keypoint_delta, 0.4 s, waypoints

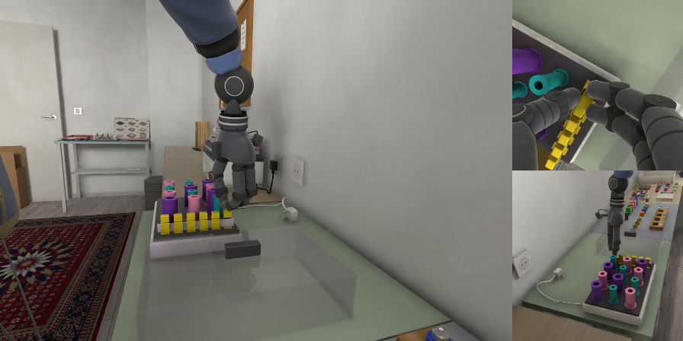R -49 194 600, -1 98 18, 67 14 -73, 6, tips 0 -32 176, 15 -3 167, -15 -3 167. Base. Camera 301, 1 18 98, 100 -4 0

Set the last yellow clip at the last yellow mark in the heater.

R498509498507499501502497513t500505498i500500500m500495497 B500500500
